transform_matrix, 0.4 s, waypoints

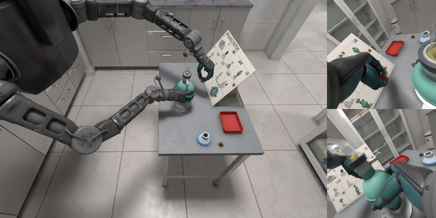R 580 211 117, 31 86 -40, 94 -33 0, 86, tips 15 -5 124, 21 98 127, 4 94 126, -12 93 123. L 673 297 145, 0 0 -100, -95 31 0, 13, tips 16 -32 124, 24 -60 125, 6 -60 126, -10 -41 57. Base. Camera 587 -448 748, -12 61 -78, 98 20 0
right matrix: 0.133 0.943 0.306 0.580 0.381 -0.333 0.862 0.211 0.915 0.002 -0.404 0.117; gripper: 0.086; thumb: 0.015 -0.005 0.124; index: 0.021 0.098 0.127; middle: 0.004 0.094 0.126; ring: -0.012 0.093 0.123
left matrix: -0.315 -0.949 0.001 0.673 -0.949 0.315 -0.004 0.297 0.003 -0.002 -1.000 0.145; gripper: 0.013; thumb: 0.016 -0.032 0.124; index: 0.024 -0.060 0.125; middle: 0.006 -0.060 0.126; ring: -0.010 -0.041 0.057
base: 0.000 0.000 0.000

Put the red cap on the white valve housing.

right gripper: 0.071; thumb: 0.014 0.017 0.126; index: 0.021 0.093 0.128; middle: 0.004 0.084 0.125; ring: -0.012 0.089 0.123
left matrix: 0.139 -0.990 -0.006 0.656 -0.990 -0.139 0.000 0.232 -0.001 0.006 -1.000 0.233; gripper: 0.000; thumb: 0.017 -0.050 0.119; index: 0.022 -0.052 0.123; middle: 0.005 -0.050 0.121; ring: -0.011 -0.044 0.055
